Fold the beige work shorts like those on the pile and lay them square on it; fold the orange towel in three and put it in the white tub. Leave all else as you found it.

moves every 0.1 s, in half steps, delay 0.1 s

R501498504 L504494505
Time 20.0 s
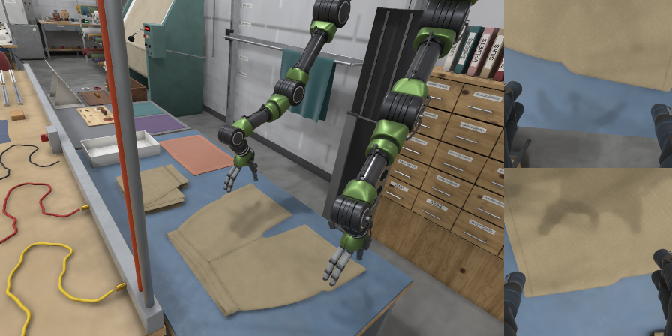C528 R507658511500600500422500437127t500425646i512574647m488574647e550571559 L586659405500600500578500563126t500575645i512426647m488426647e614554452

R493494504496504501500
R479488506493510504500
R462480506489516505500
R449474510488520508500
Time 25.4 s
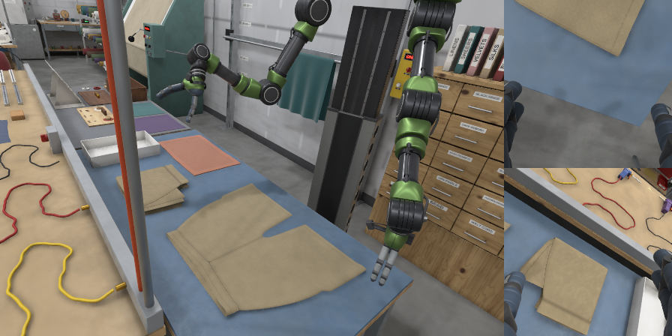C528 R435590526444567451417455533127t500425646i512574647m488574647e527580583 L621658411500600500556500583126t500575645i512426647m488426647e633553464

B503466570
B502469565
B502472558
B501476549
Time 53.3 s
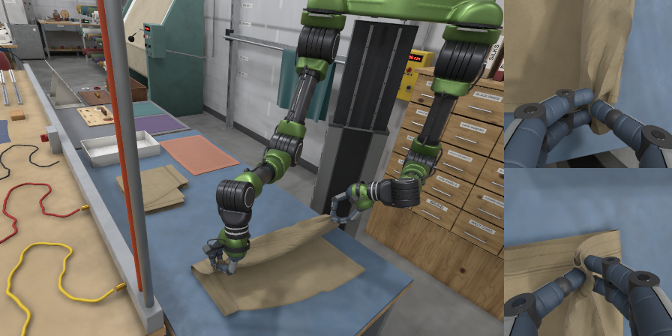C528 R494657398467591525446460574000t500490644i512505647m488505646e541601475 L588648447449585510445459573000t500511643i512497645m488497645e675614500

R524526475502502508500 L539544454510502499500
R523528477502502508500 L536544457510502497500
R519528478500502508500 L532546460510502497500
R519530480501500510500 L528546465510502497500
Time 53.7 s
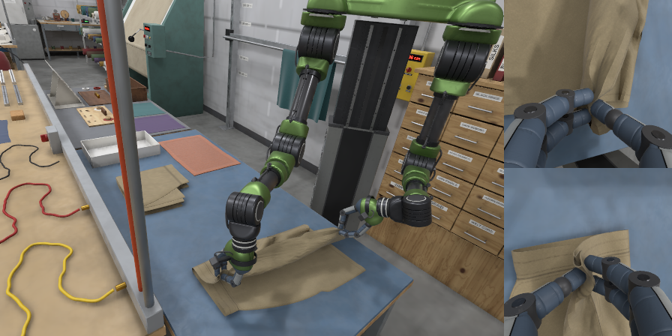C528 R498662394463589527448456574000t500490644i512505647m488505646e542599472 L594655439449585516446455571000t500511643i512497645m488497645e671615496

R516530483501500510500 L526548468510502497500
R515530486502500508500 L524546473510502497500
R513528486502500508500 L520546476510502497500
R511528489502500508500 L517544479510502497500
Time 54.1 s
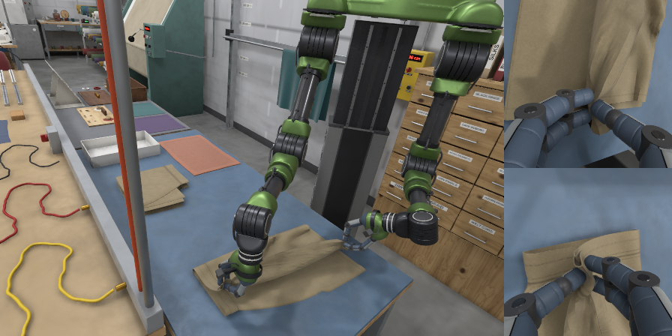C528 R500667390458587528451453573000t500490644i512505647m488505646e544597469 L598663434450584521446451569000t500510643i512497645m488497645e668615490

R512528490502500508500 L516544481510502497500
R510526493500502506500 L515542486510502497500
R507524494500502506500 L511538489507502496500
R505522496500502506500 L510536491507502496500
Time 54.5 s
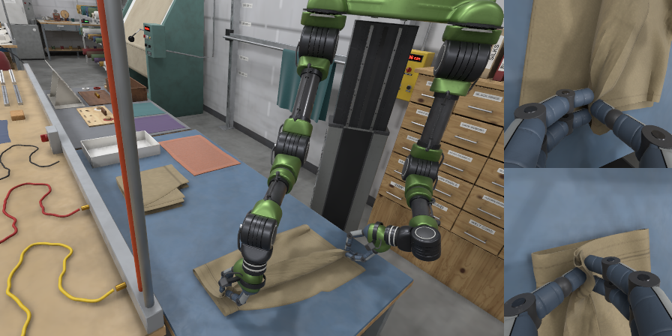C528 R502672389455585529453450573000t500490644i512505647m488505646e545595466 L600670431452583527447448566000t500510643i512497645m488497645e666614484

R505520496502500506500 L507532494
L505522496506500498500
hold
hold
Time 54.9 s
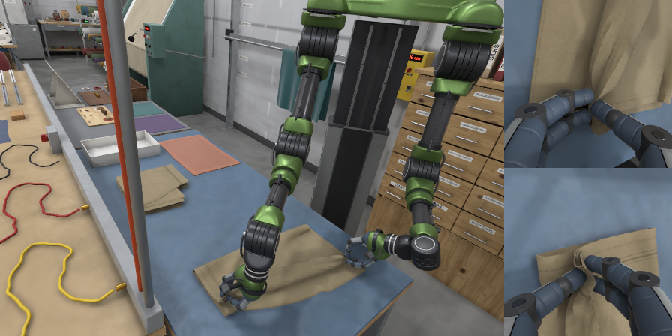C528 R502675388453583530455448573000t500490644i512505647m488505646e545594463 L601675430453583530446446565000t500510643i512497645m488497645e665614480

L501500502500500500500
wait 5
L501500502
hold
hold
hold
R502500501496500495500t500520490i500480489m500483491 L500498500495498495500m500513493
R504500499491498490500t500512494i500489493m500491495 L502498499491498490500t500489494i500506496m500506496
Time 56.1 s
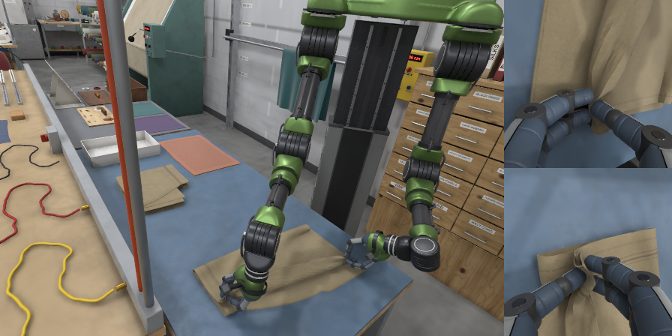C528 R502675388453583530455448573000t500490644i512505647m488505646e545593463 L601675430453583530446446565000t500510643i512497645m488497645e665614480

R504498499488498487500t500498500i500505498m500506499 L503498497488496487500t500502500i500491501m500491501
R505498496487496485500t500487501i500517499m500516500 L505498496488496487500t500512502i500481502m500481502
R507498494487496485500t500485503i500518500m500517501 L507498494488496487500t500515503i500481502m500480502
R507498494488496487500t500486502i500516500m500515501 L509498493488496487500
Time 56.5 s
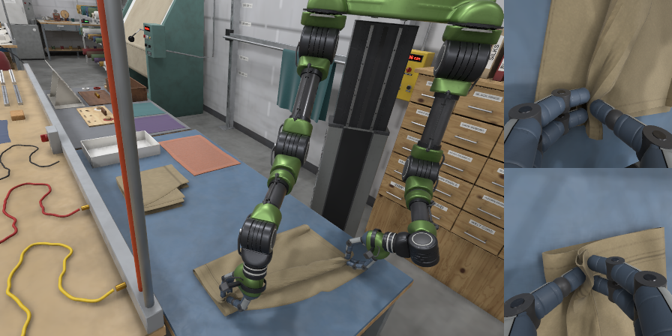C528 R503675387458587525451455575007t500487644i512510646m488511645e544595466 L601675429458587525442453566005t500513643i512490645m488490645e665614482

R508498492488498487500t500494501i500507501m500507501 L508498492488498487500t500506501i500494500m500493500
R508498492489498489500t500499500i500501500m500502500 L510498491488498487500t500501500m500499500
R510498491487498489500 L509498489489498489500
R512498490487496491500m500499500 L513500488489498489500
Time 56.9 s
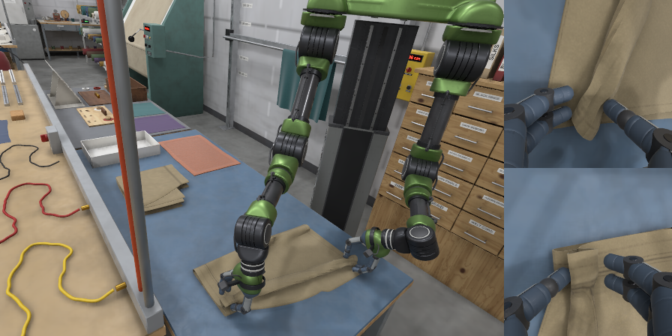C528 R504675385464592518447464576033t500475646i512524647m488524647e543596467 L603675427464592518438462568031t500524646i512477647m488476646e666614484

R513498488487496491500 L514500484489498489500
R516498483489498491500 L517500481488498487500
R517498481489498491500 L519498478489498489500
R517498481489498491500 L520498476489498489500
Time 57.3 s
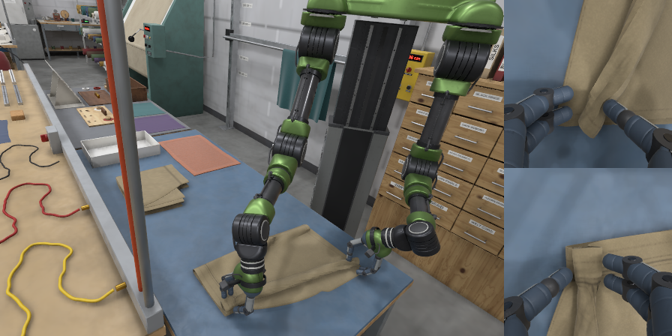C528 R506675383469594512443472578031t500475646i512523646m488523647e543597469 L605676425470595512435471570030t500524645i512477646m488477646e666614484

R519498480489498491500 L522500475490498488500
R519498480490498493500 L522500475490498488500
R517498481490498493500 L520498476491498490500
R517498481490498494500 L520498476492498492500
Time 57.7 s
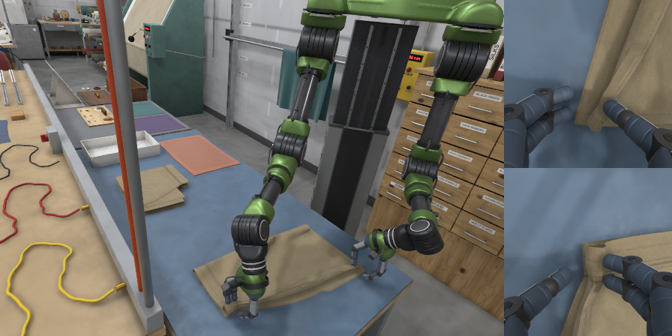C528 R509675379474596506441479578031t500475646i512523646m488523647e543597469 L608676420476597507432479570030t500524645i512477646m488477646e666614484

R514498484492498494500 L519498478
R515498487493498496500 L517498481497498497500
R512496490495498495500 L514496484498498499500
R510492493495498495500 L511494487
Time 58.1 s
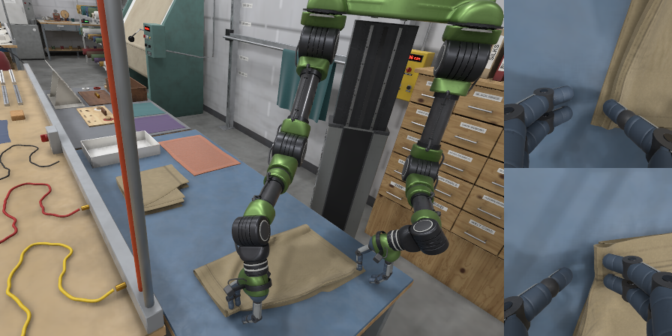C528 R511675376477597501440485579031t500475646i512523646m488523647e543597468 L611676416480598503431484570030t500524645i512477646m488477646e666614483

R509484493495498497500 L511488489498498501500
R509478495495498497500 L512480490496498501500
R509472495495500497500 L510472491497500503500
R510466497493500498500 L510466493497500503500
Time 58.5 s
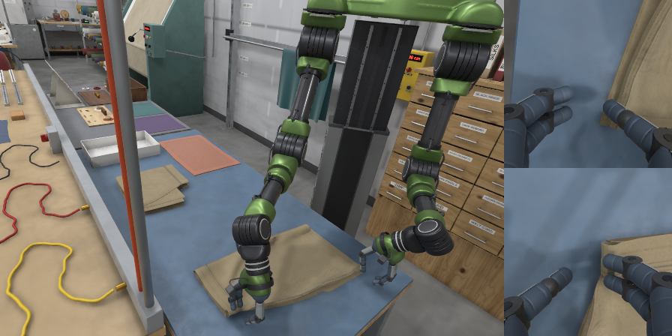C528 R513674375479598498439488578031t500475646i512523646m488523647e544597469 L613674414480598502430484570030t500524645i512477646m488477646e666614482

R510460497 L509460493497500505500
R510456499496498499500 L509456493495500505500
R508450500496500499500 L509452493495500505500
R509446502496500499500 L509448493493500506500
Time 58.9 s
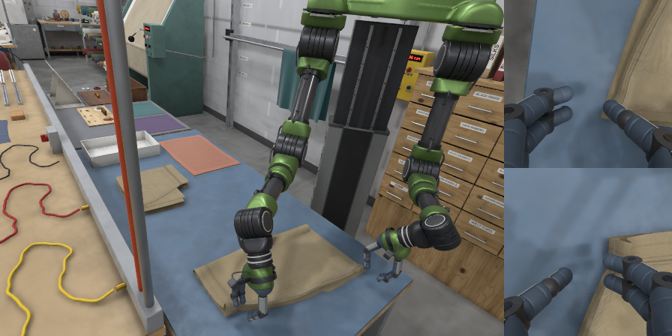C528 R514668374480598495439491578031t500475646i512523646m488523647e545599471 L614668412477597500430484570030t500524645i512477646m488477646e666614483

R507444502496500501500 L507446496494500508500
R507446504 L504446499494502508500
R505460505 L502460501
R503476503498500501500 L502478501
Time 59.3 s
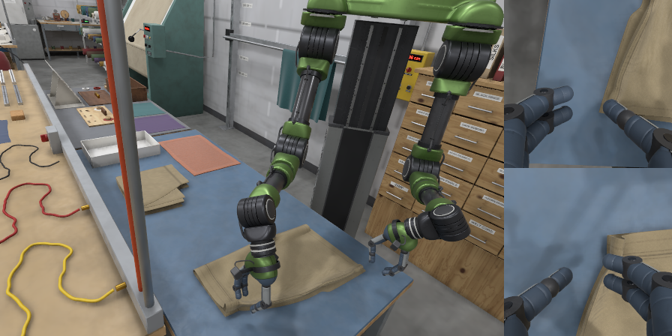C528 R515660374480598493438493579031t500475646i512523646m488523647e546600473 L615660411474596496431484571030t500524645i512477646m488477646e667614484

hold
hold
hold
hold
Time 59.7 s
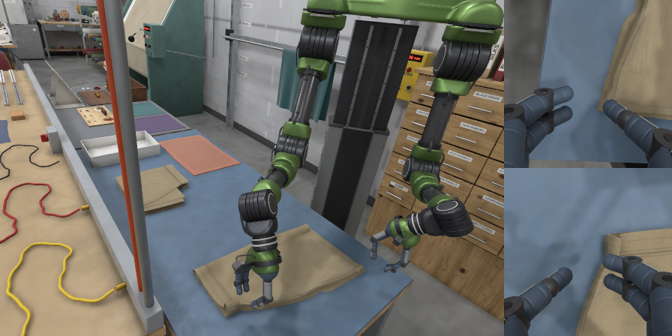C528 R516657374480598492439493579031t500475646i512523646m488523647e546601474 L616657411473596496432484571030t500524645i512477646m488477646e667614484

R490494501498490509500t500492500i500508500m500508500
R477492498495480520500t500488500i500512500m500512500
R466488497493470529500t500490500
R462486498493466533500
R460482497492462538500
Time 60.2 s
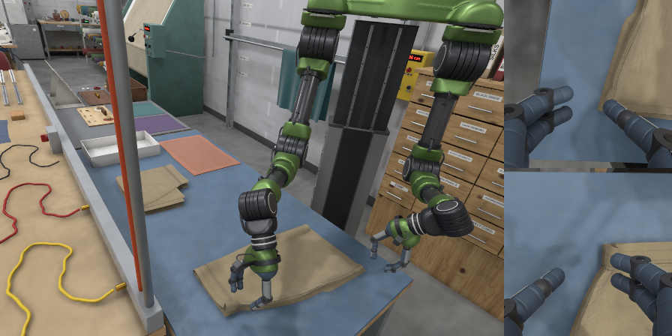C528 R513656373472595488433490573050t500466646i512533647m488532647e546601474 L616657411473596496432484571030t500524645i512477646m488477646e667614484

R457478495492458540500
R457474493491454544500
R458472491492450546500
R461468488493448550500
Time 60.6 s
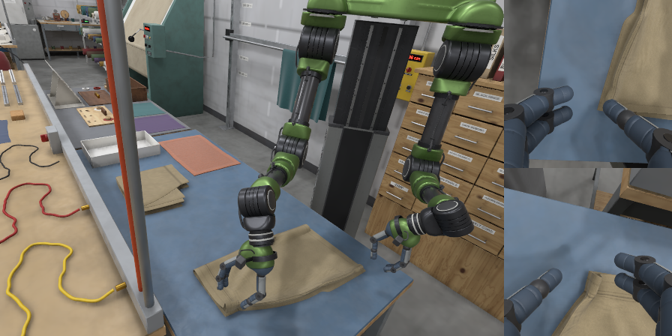C528 R505653372457587476421477557054t500464646i512535647m488535647e546602477 L616657411473596496432484571030t500524645i512477646m488477646e667614484

R465466487493446550500
R469464486496442553500
R473462485496440553500
R479460485497436555500
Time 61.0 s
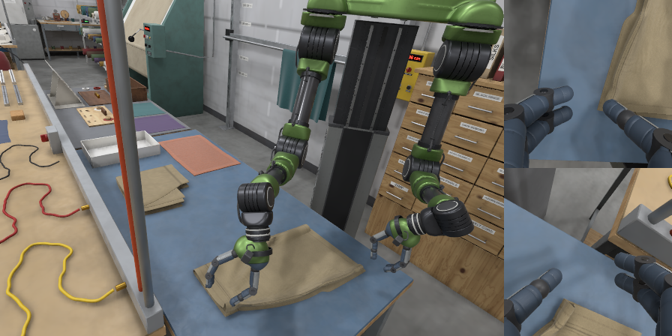C528 R499648369445572458417456534054t500464646i512535646m488535647e547604479 L616657411473596496432484571030t500524645i512477646m488477646e667614484

R485460483499434556500
R491462484500432558500
R500464484502432560500
R506470486504430559500
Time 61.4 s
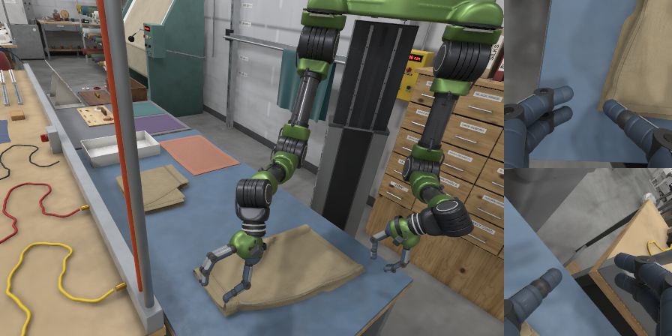C528 R496641366445554436427432506054t500464646i512535646m488535647e547605482 L616657411473596496432484571030t500524645i512477646m488477646e667614484

R513474486505428561500
R520480488506426560500
R525486491508424560500
R530492496512424559500
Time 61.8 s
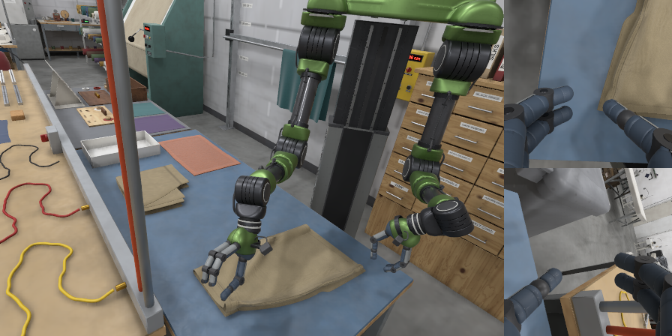C528 R497636363459539418457412480054t500464646i512535646m488535647e547606484 L616657411473596496432484571030t500524645i512477646m488477646e667614484

R532498502515422560500
R533508507515422560500
R534516511517422560500
R533524516518422557500
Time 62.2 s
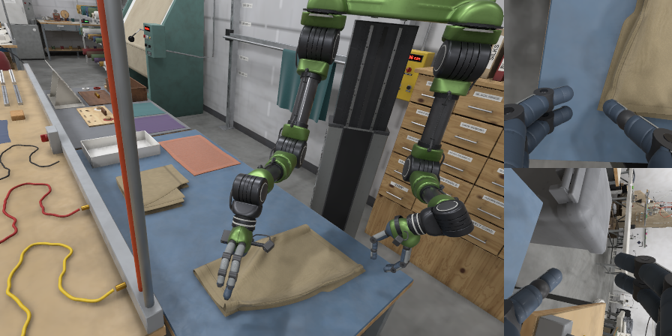C528 R502636362485535408500407464054t500464646i512535646m488535647e547607486 L616657411473596496432484571030t500524645i512477646m488477646e667614484

R533530520522422556500
R528536527524424556500
R523540531524424556500
R517546537526424555500
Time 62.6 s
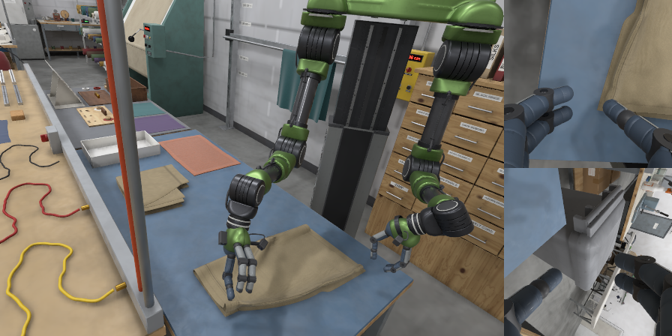C528 R508641365512545411545418465054t500464646i512535646m488535647e546607486 L616657411473596496432484571030t500524645i512477646m488477646e667614484

R511548540527426553500
R504550545529428550500
R497550549529428550500
R491550550530430548500
